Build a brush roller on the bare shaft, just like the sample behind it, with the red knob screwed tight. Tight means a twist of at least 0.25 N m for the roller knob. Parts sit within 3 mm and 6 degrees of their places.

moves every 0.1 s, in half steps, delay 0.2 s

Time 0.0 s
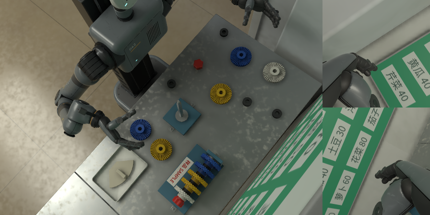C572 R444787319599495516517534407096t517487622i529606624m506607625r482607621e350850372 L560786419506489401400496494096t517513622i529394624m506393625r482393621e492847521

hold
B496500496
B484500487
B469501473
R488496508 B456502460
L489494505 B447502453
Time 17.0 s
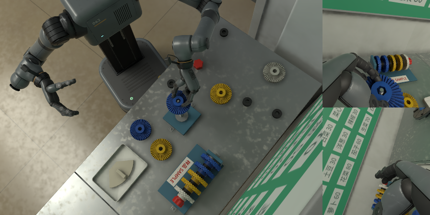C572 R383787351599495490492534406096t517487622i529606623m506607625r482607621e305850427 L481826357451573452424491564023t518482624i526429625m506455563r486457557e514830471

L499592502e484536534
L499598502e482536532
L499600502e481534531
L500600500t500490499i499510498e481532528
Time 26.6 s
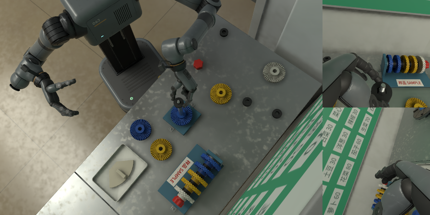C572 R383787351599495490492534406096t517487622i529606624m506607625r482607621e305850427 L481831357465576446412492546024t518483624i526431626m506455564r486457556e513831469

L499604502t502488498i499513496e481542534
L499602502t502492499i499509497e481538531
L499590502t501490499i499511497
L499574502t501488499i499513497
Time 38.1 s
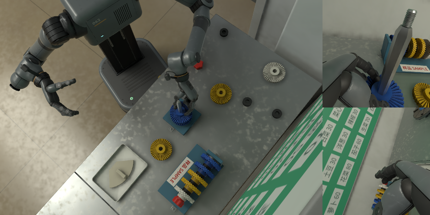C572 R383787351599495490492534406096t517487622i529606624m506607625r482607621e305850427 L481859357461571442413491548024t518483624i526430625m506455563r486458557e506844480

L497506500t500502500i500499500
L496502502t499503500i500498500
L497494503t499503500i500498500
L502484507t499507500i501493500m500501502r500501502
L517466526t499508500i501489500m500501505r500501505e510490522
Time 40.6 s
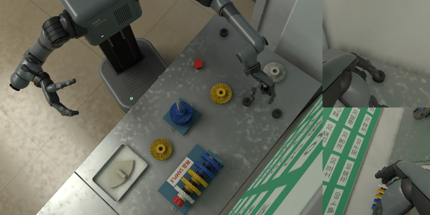C572 R383787351599495490492534406096t517487622i529606623m506607625r482607621e305850427 L577866368488574433401491508037t517491624i527417625m506457574r487460566e515832481

L552510498500492497500
L528504498500496497500
hold
L500500500
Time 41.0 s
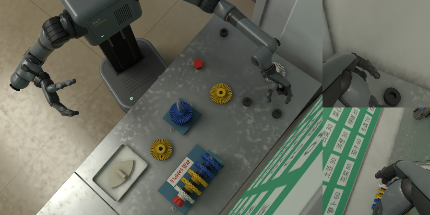C572 R383787351599495490492534406096t517487622i529606624m506607625r482607621e305850427 L589869368492574433400491502037t517491624i527417625m506457574r487460566e515829473

hold
L500502497
L497512482
L495524466
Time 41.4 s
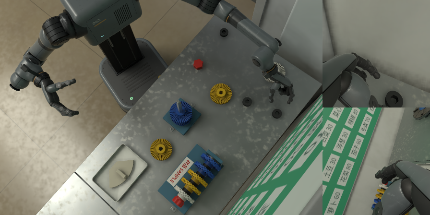C572 R383787351599495490492534406096t517487622i529606624m506607625r482607621e305850427 L589869368492574433400491502037t517491624i527417625m506457574r487460566e515829472

L493540457500498500500
L494552455
L495546472
L498530490
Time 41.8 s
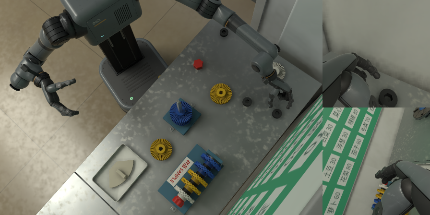C572 R383787351599495490492534406096t517487622i529606624m506607625r482607621e305850427 L588875360492574433400491501037t517491624i527417625m506457574r487460566e512828461

L500512500
hold
Lt500498500i500503500
Lt499494500i499507500m500500498r500500498
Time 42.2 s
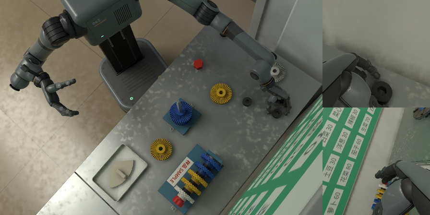C572 R383787351599495490492534406096t517487622i529606624m506607625r482607621e305850427 L588880358493573433400491501037t518491624i527417625m506457574r487460566e511828458

Lt500489499i499512499m500500497r500500497
L500502500t500483498i499516497m500500497
L501504498t500482497i499516496m500500497r500500497
Lt500483497i499514497m500500497r500500497
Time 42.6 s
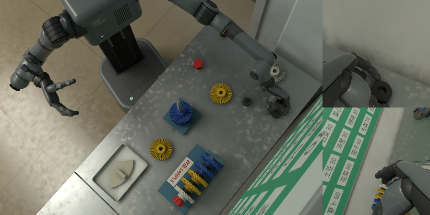C572 R383787351599495490492534406096t517487622i529606624m506607625r482607621e305850427 L588880358493574433400491501024t518483623i526429624m506457572r487460564e511828458

Lm500500497
Li499514497m500500497r500500497
L500500500t501483497i499515496m500500497
L500482500m500500497r500499497
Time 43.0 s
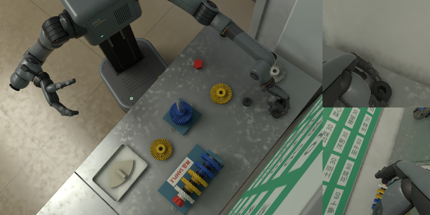C572 R383787351599495490492534406096t517487622i529606623m506607625r482607621e305850427 L588880358493573432400491501022t517481623i526429624m506456568r487460561e511828458

L494458500
L474430499500506500500t503489499i499511498m500499498r500499498e513506540
L450416499500512500500t503494500i499506499m500499498r500499499
L431420500500514500500t503492499i499507499r500499499
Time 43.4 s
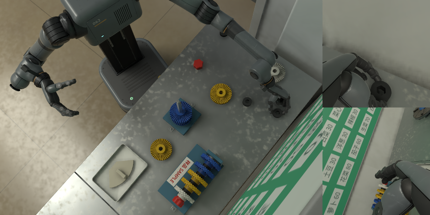C572 R383787351599495490492534406096t517487622i529606623m506607625r482607621e305850427 L587874358493574433400491501021t515480623i526429624m506456565r487459558e513828463

L415430500500514500500t503490499i499510498r500499499
L406440501500514500500t502488498i499511497
L405444499500514500500t503487498i499513497
L403444498502514501500t503485497i499515496
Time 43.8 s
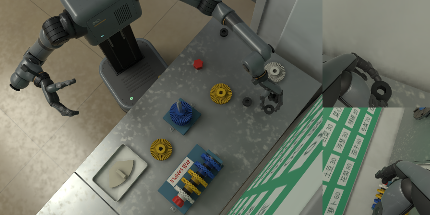C572 R383787351599495490492534406096t517487622i529606623m506607625r482607621e305850427 L571858358487574434401492510022t517481624i526429625m506455564r486458556e515829475

L403444498500514503500t503483497i499516496e501500520
L403442498499516502500e501500514
L405442499500516500500e503494508
L405444499502514501500e506490502
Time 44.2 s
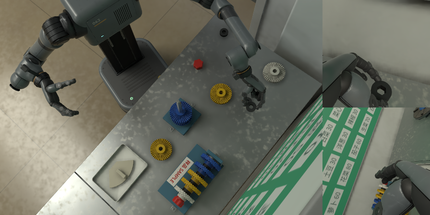C572 R383787351599495490492534406096t517487622i529606624m506607625r482607621e306850427 L547845357480574435403492521022t517480624i526429625m506455564r486457556e516829480

L406444498500514503500e505490497
L405442496499514502500e504490490
L406442498500514500500e503488484
L405444499500514500500t503486497i499515496e503488479
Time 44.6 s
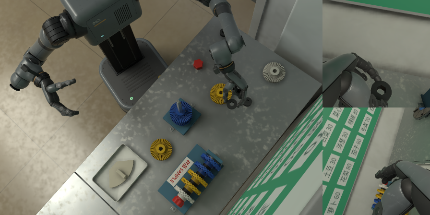C572 R383787351599495490492534406096t517487622i529606623m506607625r482607621e305850427 L527833357473574438405492531021t517480624i526429625m506455564r486457556e517827480

L405446499502514501500t503484497i498517496e502488473
L403448498502514501500t503489498i499512497
L401454498500514500500t503491499i499510498
L398468498500514500500t503494499i499507498
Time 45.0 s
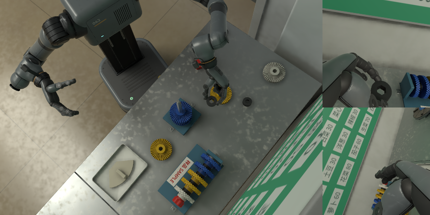C572 R383787351599495490492534406096t517487622i529606623m506607625r482607621e305850427 L506821357467574441409491540022t517480624i526429625m506455564r486457556e518824474

L399482500500514500500t502493499
L418494500499510502500e489506470
L442504500500506503500i499507499e489510477
L472504499
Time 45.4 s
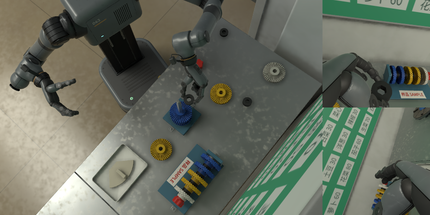C572 R383787351599495490492534406096t517487622i529606624m506607625r482607621e305850427 L485816357462574444413492548023t519481624i526429624m506455564r486457556e516823467

L492502501
hold
hold
hold
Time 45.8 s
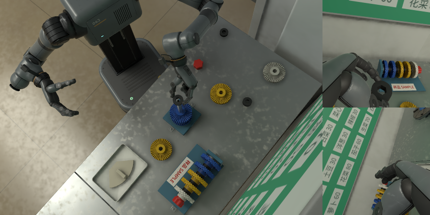C572 R383787351599495490492534406096t517487622i529606624m506607625r482607621e305850427 L481817357461574445413491549023t519481624i526429625m506455564r486457556e516824466

L499504502500496500500
L498506506500492500500
L498508506500494500500
L500510503
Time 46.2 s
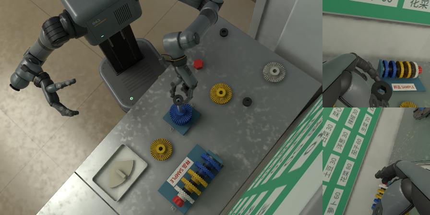C572 R383787351599495490492534406096t517487622i529606623m506607625r482607621e305850427 L481818358462574444412491547023t519481624i526429625m506455564r486457556e516824466

L500512500
L500512500
L500512500
L500512500
